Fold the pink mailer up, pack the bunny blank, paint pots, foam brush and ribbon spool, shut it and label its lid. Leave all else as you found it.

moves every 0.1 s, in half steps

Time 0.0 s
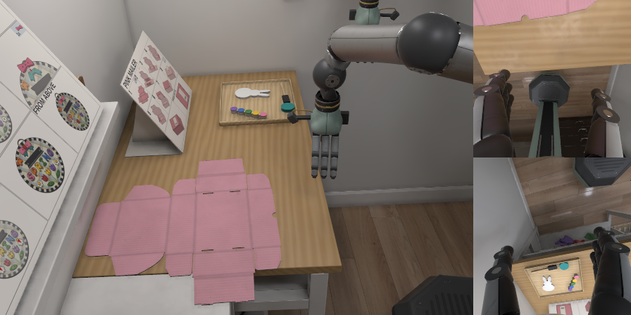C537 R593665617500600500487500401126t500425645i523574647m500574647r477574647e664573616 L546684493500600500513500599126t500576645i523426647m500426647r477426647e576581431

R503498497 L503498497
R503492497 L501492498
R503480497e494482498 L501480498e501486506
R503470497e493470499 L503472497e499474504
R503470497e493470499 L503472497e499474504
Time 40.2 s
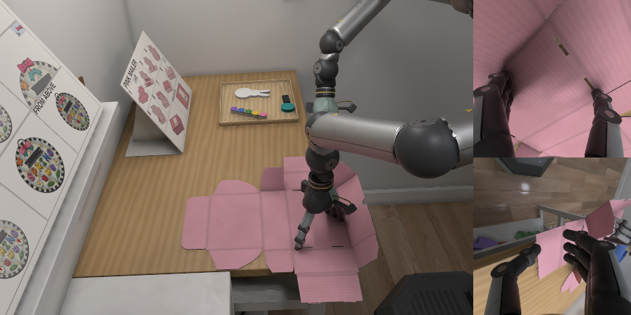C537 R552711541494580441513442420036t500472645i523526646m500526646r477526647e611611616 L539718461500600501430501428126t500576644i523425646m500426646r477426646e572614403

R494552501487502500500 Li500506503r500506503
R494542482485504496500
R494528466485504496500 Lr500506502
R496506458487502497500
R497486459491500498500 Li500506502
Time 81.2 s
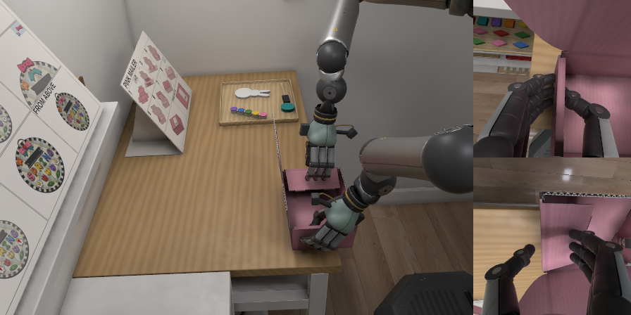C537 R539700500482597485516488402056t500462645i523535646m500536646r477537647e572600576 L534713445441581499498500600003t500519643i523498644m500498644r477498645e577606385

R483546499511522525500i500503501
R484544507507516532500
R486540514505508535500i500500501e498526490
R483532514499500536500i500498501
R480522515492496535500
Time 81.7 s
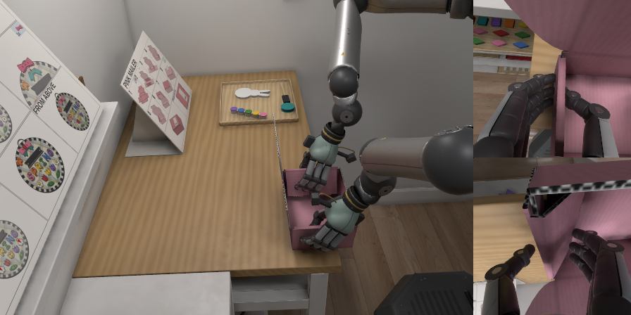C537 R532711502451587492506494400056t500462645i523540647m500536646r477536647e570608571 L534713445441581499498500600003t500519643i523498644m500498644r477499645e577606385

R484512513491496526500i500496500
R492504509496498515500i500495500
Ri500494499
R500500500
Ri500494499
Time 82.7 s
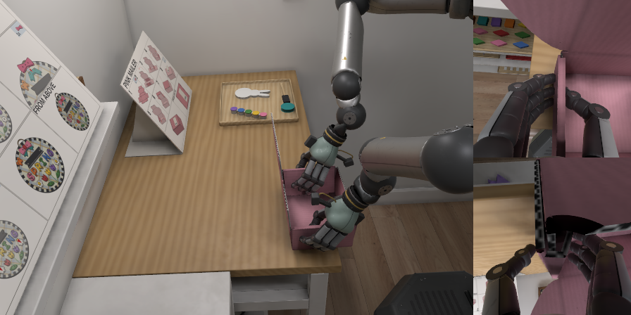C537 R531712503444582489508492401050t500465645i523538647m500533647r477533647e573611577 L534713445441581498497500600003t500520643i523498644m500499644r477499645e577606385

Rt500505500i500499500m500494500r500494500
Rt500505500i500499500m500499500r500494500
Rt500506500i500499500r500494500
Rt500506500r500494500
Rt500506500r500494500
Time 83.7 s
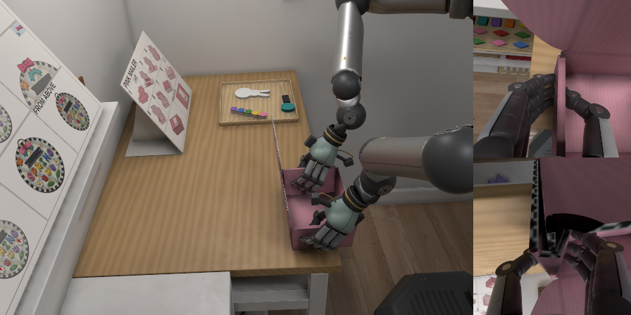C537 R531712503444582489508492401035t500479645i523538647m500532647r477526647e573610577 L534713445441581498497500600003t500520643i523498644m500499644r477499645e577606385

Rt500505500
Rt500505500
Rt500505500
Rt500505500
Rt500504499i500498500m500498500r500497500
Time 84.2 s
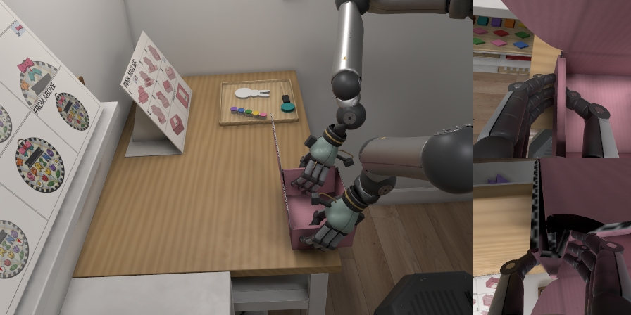C537 R531712503444582489508492401029t500485645i523538647m500532647r477526647e573610577 L534713445441581498497500600003t500520643i523498644m500499644r477499645e577606385

Rt500516492i500490498m500490498r500490497
Rt500526485i500483497m500483496r500483495
Rt500530481i500481496m500482495r500481493
Rt500526484i500488498m500488497 L502506501
Rt500525485i500491498m500489497r500482494
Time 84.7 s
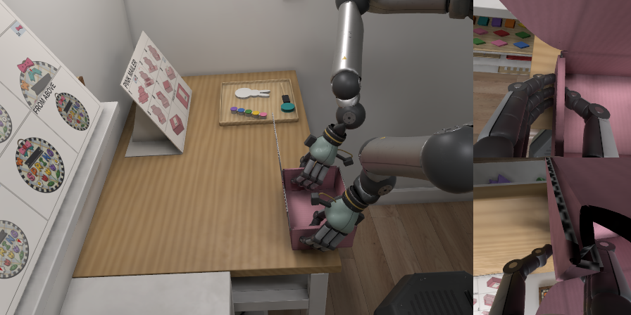C537 R531712505444582489508493401005t500496640i523521644m500518643r477517644e573610577 L534713445441581498497501600003t500520643i523498644m500498644r477499645e577606385

Rt500524486i500494499m500490498
Rt500522488i500495499m500491498r500484496
R494498492 L495506506
R476498498t500522487m500491497r500484495 L477506509
R462500505r500483494 L460506514500502500500
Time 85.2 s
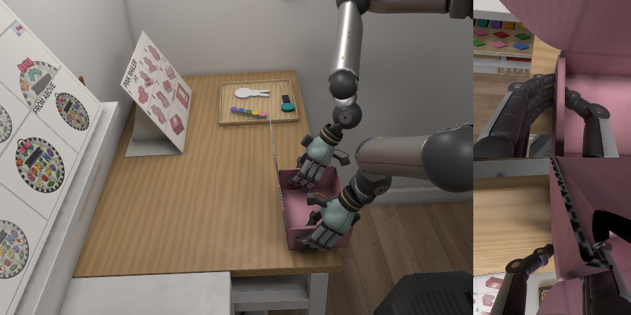C537 R528712505444582489509493401004t500496642i523518644m500518644r477517645e573610578 L531713445441581498497501600003t500520643i523498644m500498644r477499645e576606386

R458500507500502500500m500490496 L455506517
R457502508501504498500t500524486i500493498m500488496r500481494e493498489 L453504516
R458502510e493494489 L456504516
R468500507 L467504512
R483502502 L484504507500502500500
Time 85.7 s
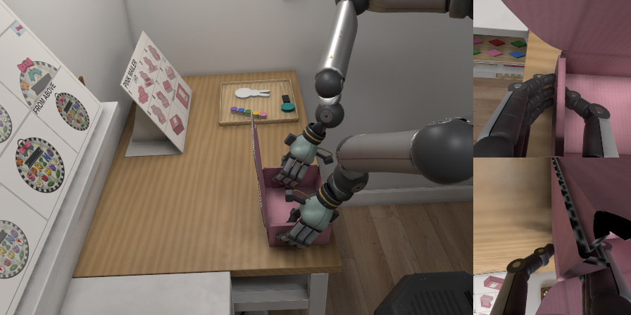C537 R517712508444582491507494400003t500497642i523519644m500518645r477517646e573609577 L519713448441581498498501600003t500520643i523498644m500499644r477499645e575606390

Ri500492497m500486494r500480492
hold
hold
B503498500
B511493499
Rt500522486 B522485499
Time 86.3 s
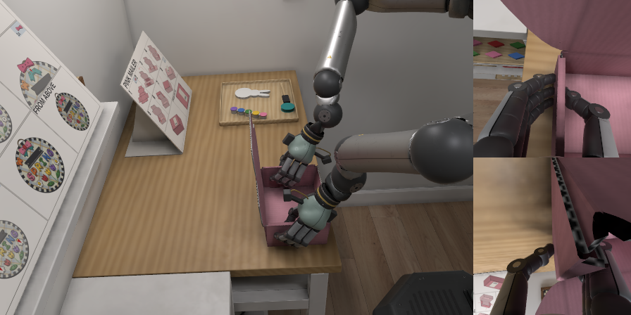C537 R516712509443582491507494400003t500497642i523519644m500518644r477517646e571609578 L518713449441581499499501600004t500520643i523498644m500499644r477499645e572606392

B533477499
B540472498
R499502504 B542471497
B540472497
B534477498
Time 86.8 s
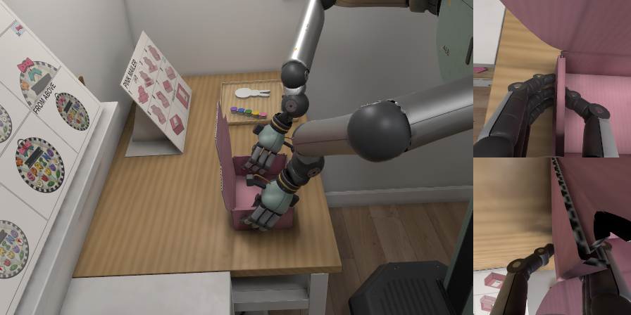C537 R493713525444582491506493400003t500497642i523518644m500518644r477517646e551609592 L495713465441581499500501600003t500520643i523498644m500499644r477499645e551606406

B524484499
B511492499
Rt500521487m500485494r500481493
hold
hold
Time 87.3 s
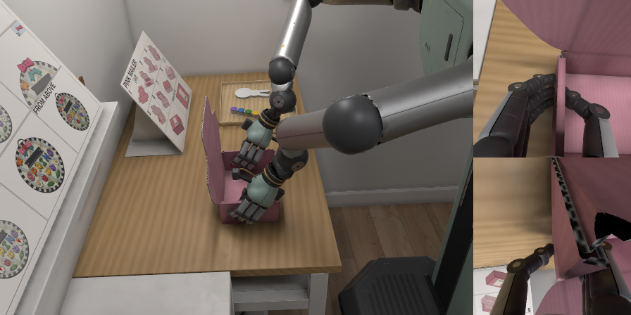C537 R487712529443582491506494400003t500497642i523518644m500518644r477517646e544609597 L489713469441581499500501600004t500520643i523498644m500499644r477499645e544606410

hold
hold
R498504499495498503500t500519490m500487495r500484495 L500508503506502502500t500479492i500515492m500512494r500516491
R501506498490492510500t500513494i500495498m500490496r500488497 L502512501511506506500t500485495i500512494m500509496r500513493
R504508498487490510500t500508497i500499499m500492497r500491498 L504514501512508507500t500490498i500509496m500506498r500511495
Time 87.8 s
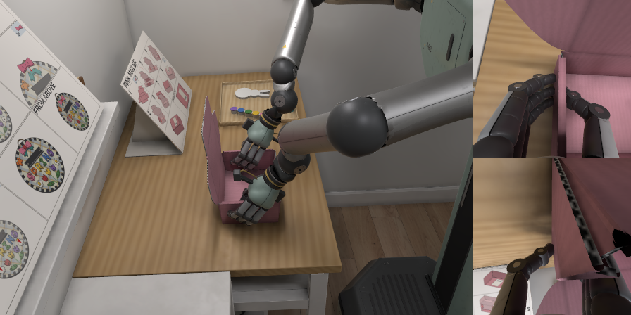C537 R487713529441579487509490401003t500496643i523518644m500518644r477517646e546610600 L489713469439579504502497600004t500520643i523498645m500498644r477499645e545606407

R504510498487490510500t500506497i500500499m500494497 L504516501512506507500t500493499i500508496r500509496e517524467
R504514498487490510500t500505499i500501500m500495498 L503520503511506509500t500494499i500507496m500504498r500508496e518532463
R504514498488492511500t500504499i500501500m500495498r500492497e519526524 L503522503510506510500t500494499i500505497m500503499r500507497e516532474
R504518498493494512500t500504499i500502501m500497499r500494498e519536518 L505522504508506512500t500494498i500503498m500502499e513530485
R506526499496494515500m500499499r500496498e517542511 L505524504504504514500t500495498i500502499m500501500r500505498e509532492
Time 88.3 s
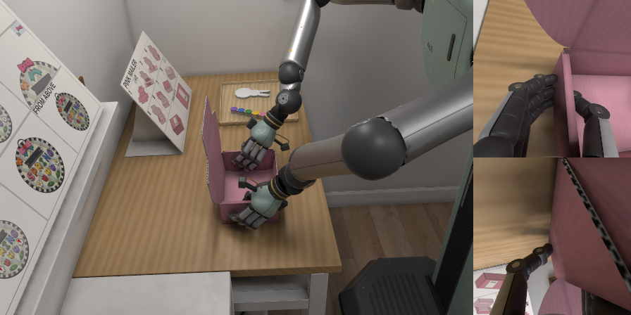C537 R487713529435572476516482403006t500493644i523521644m500517644r477516647e551614607 L489715469432572514508489599006t500522645i523500643m500499644r477500644e549611399

R504532501496494517500t500509496i500504502m500502501e515546507 L503526505501502514500t500493497i500500501m500501500r500502500e507534498
R505538504498494519500t500509496m500503502e515548504 L503530505500500513500i500499501m500500501r500501501e503536505
R505540504499492517500 L503532505t500493498e501528508
Lt500494498
Ri500501500 Lr500501502
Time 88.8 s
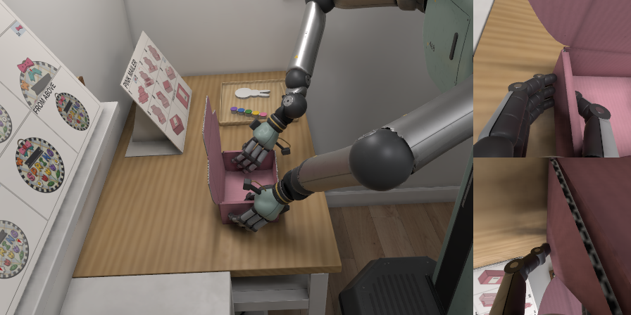C537 R487713528429566475514479403011t500490645i523525646m500519646r477515646e553619608 L489715469427567514509488599007t500523644i523498645m500498646r477500643e551615398

R505542507506488508500r500498499
Rt500510496 Lm500500499
hold
hold
hold
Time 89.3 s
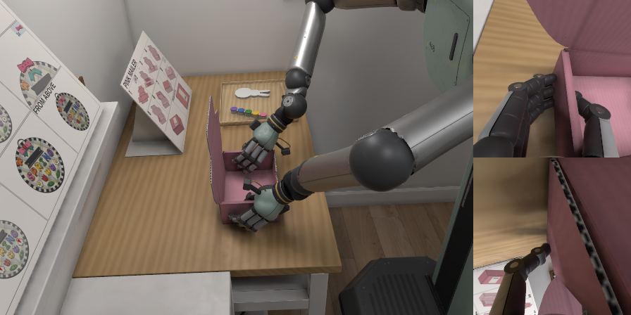C537 R487713529429566476514480403011t500490645i523525646m500519646r477515646e553619608 L489715469427567514509488599007t500523644i523498645m500498645r477500643e551615397

R505534507506488502500t500513495i500499500m500499500r500496499 L503526505498502499500t500491497i500502500m500502499r500502501
R505528507505488497500t500523488i500493498m500493498r500491497 L503520505499502494500t500481492i500507497m500507496r500507498
R503522505504488495500t500532479i500487496m500487495r500485494 L503514505498500493500t500470485i500513493m500513493r500513495
R502516504500490497500 L503510505499500492500
R503514503498490499500r500484494 L505508504499500494500t500470485i500512494m500512494r500514495
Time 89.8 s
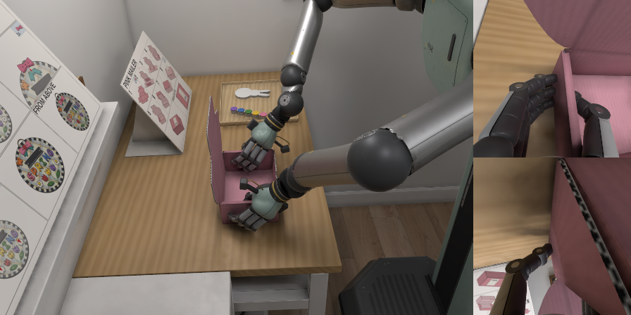C537 R487713529433571478514483402004t500494643i523517643m500515644r477515646e552617608 L488715469432571515509488599004t500521644i523500644m500499644r477500643e551614397

Ri500496499 L505508504r500514494
hold
Lr500515493
hold
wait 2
R507520501493492505500t500524485i500499500m500494497r500487495 L503514505502500504500t500476489i500509496m500510496r500512495
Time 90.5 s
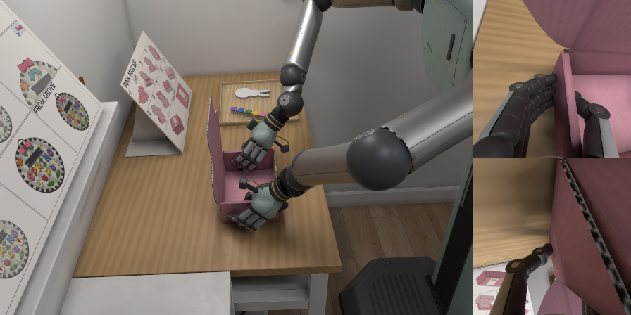C537 R487713529433571478515484402004t500494643i523517643m500515644r477515646e552617608 L489715469432572514508489599004t500521644i523500644m500500644r477500644e551614397

R507524501494492511500t500520488i500502501m500496498r500490496 L505520504501500508500t500480492i500507497m500507497r500510496
R507530501495492512500t500518490i500503501m500498499r500491497 L503526505500500510500t500483493i500506497m500506497r500508497
R506536502494490513500t500516492i500504502m500499500r500492498e515536507 L502530504500502510500t500485494i500505498m500505498r500506499
Rt500515493i500504501m500499500r500493498e515536507 L502530504t500486495i500504498m500504498r500505500
R507538504t500515493m500501500r500494498 L502532504499500504500t500487495i500504498m500504498r500504500
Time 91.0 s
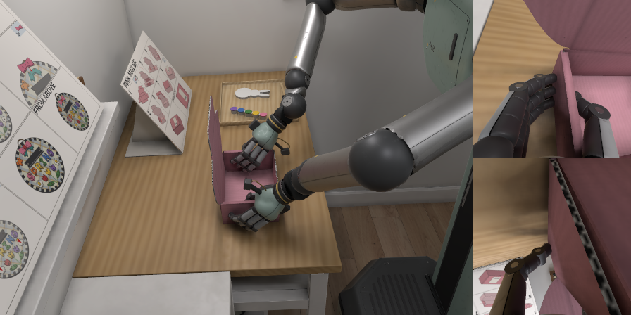C537 R487713529429566477514480403006t500492644i523519644m500516644r477515646e554621609 L489715469427567514509489599005t500521644i523499645m500499645r477500643e551615397

Rt500515493 Lt500488496m500503499
Rt500514494i500502501r500494498 Lt500489496i500503499r500504501
R509538505505486509500r500495498
Rm500501501 Lm500503499r500503501
Rt500514494i500501500 Lt500490497
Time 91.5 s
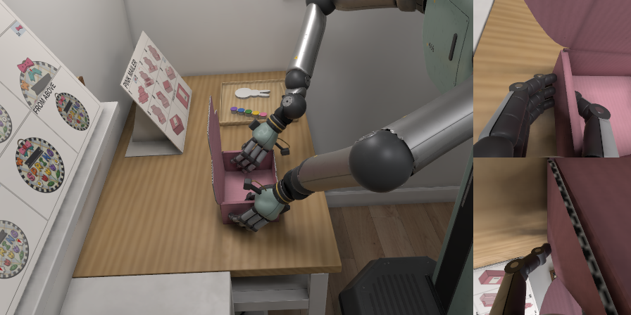C537 R487713529428566476514479403007t500491645i523522645m500516644r477515646e554621609 L489715469427567514508489599005t500522644i523499645m500499645r477500643e551616397

Rt500513494
R509536505505488507500t500510496r500496499 L502528504499502504500t500492498i500502499m500502499
R504520501500494503500t500504499r500499500 L502518504500502503500t500497499i500501500m500501500r500501500
R500504497497498500500t500499500r500501500 L500506503500500500500t500500499i500499500m500499500r500500501
R498496496496498502500m500501500 L500500503t500500499r500499500
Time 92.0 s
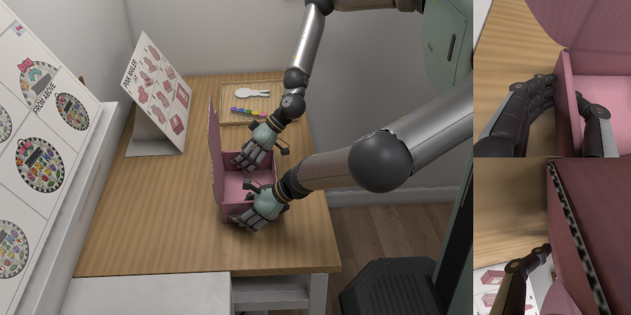C537 R486713529430568478511481403009t500491645i523523645m500517645r477517647e554621609 L489715469428569513508489599007t500523644i523498645m500499645r477500643e551615397

R500492497t500499500i500501500 L502496504t500500499i500498500m500499500
R503488497t500499500i500502501m500502500r500501500 L503494503t500501500m500498500r500498500
R504488498t500498500i500504501m500504500r500503500 L504490501t500503500i500497500m500496500r500497500
R504492498t500491499i500508500m500508500r500507500 Lt500508500i500491500m500489500r500489501
R501496498499500502500t500486499i500508500m500508501 Lt500508501i500485501m500485501r500480502
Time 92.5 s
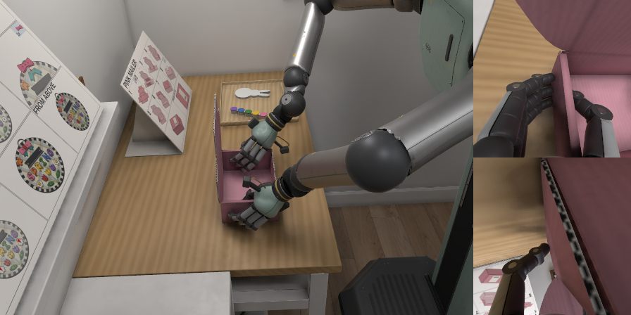C537 R486711529429566476513479403017t500487645i523526646m500521645r477520647e555620611 L489714469428568514508489599015t500526644i523494645m500494645r477495643e551614396

R500500500t500487499i500505500r500503500 Lt500506501i500483501m500484501r500481503
Rt500492500 Lt500502501m500488501r500488502
Ri500499501m500500501 Lt500499501
Rt500500501i500498501m500499501 Lt500498500m500497501
R504498501i500497500m500498500 L504500498t500497500r500499501
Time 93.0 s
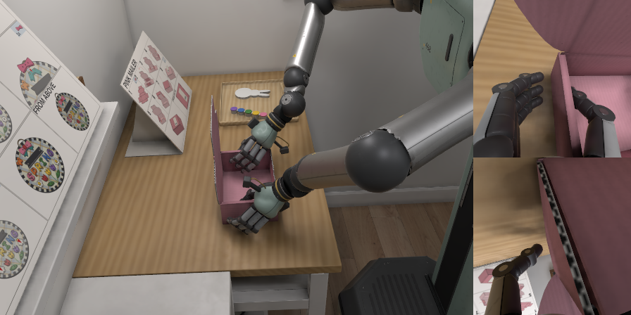C537 R486711528429566476513479403034t500475645i523531647m500527647r477523647e555620610 L489714469427567514508489599035t500531645i523478646m500478646r477478646e551614396

R507498501i500497500m500497500 L507498498t500497500
Ri500497500m500497500 Lt500497500
Ri500497500 Lt500497500
Ri500497500 Lt500497500
Ri500497500 Lt500497500
R503494500i500497500 L503494500
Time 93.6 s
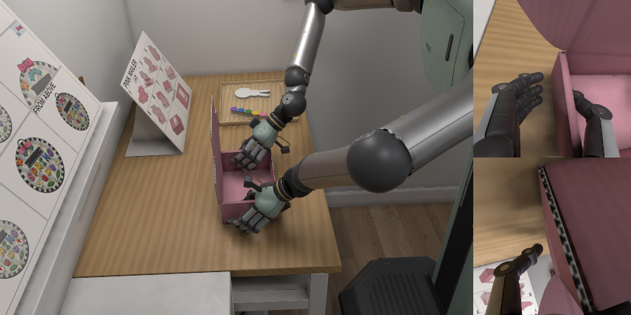C537 R487711529429566476513479403030t500476645i523526647m500523647r477523647e555620611 L489714469427567514508489599031t500526645i523477646m500477647r477477647e552614396

R506478499501500496500i500497500 L509478502500500497500
R510464498505500488500e490466500 L513466503499498494500
R510464498508500475500i500499500e474448481 L517464504496496489500
R508470499514500465500e461440460 L517470504496494483500
R506472502520500454500e454442446 L517472504494492479500
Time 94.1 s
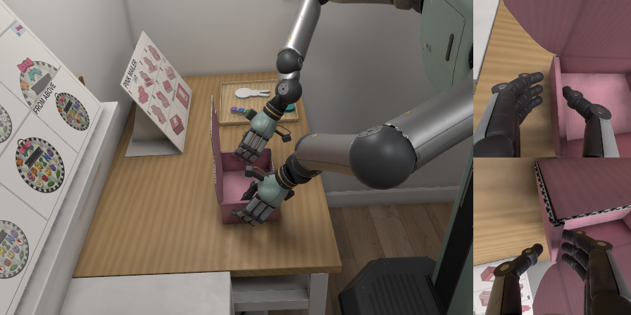C537 R489705528438576478511481402030t500476645i523523647m500523647r477523647e551610608 L492707470432572511506490599030t500525645i523477646m500477647r477477647e552611395

R506472502520500447500e454448431 L520470504492492478500
R506468505520502444500 L520466504492492475500e481486529
R509470508519500446500 L517468498493492474500
R505472512507498454500 L510472488500498472500
R499474520495500462500 L504474480509504471500
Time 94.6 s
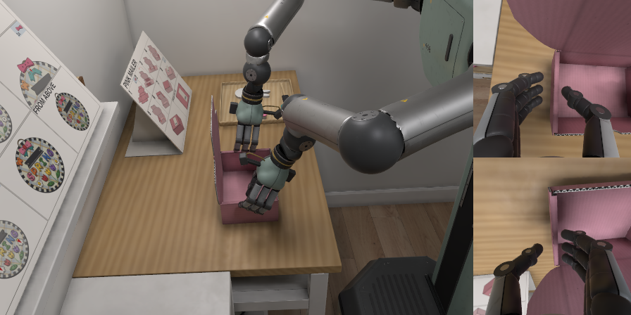C537 R491697530483598492506493400030t500476645i523523647m500523647r477523647e542599593 L497699469451587504498494600030t500525645i523477646m500477647r477477647e549606399

R499484517493500476500 L501484483509504479500
R502492507498500490500
hold
L502498501
hold
hold
